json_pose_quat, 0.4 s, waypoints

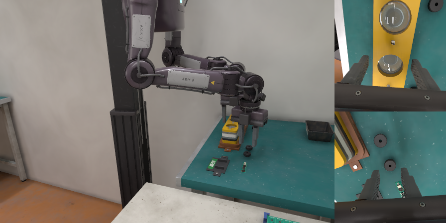R 375 -149 59, 0 0 -100, 89 -46 0, 36. L 338 28 70, 0 0 -100, 98 -22 0, 74. Base. Camera 278 -992 446, -21 93 -31, 98 20 -5
{"right": {"position": [0.375, -0.149, 0.059], "rotation": [0.000, -0.855, -0.518, 0.000], "gripper": 0.036}, "left": {"position": [0.338, 0.028, 0.070], "rotation": [0.000, 0.781, 0.625, 0.000], "gripper": 0.074}, "base": [0.000, 0.000, 0.000]}

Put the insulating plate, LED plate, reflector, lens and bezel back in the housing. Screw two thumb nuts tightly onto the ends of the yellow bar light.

{"right": {"position": [0.375, -0.148, 0.059], "rotation": [-0.002, -0.855, -0.518, -0.001]}, "left": {"position": [0.381, 0.064, 0.104], "rotation": [0.001, 0.876, 0.482, 0.000], "gripper": 0.039}}
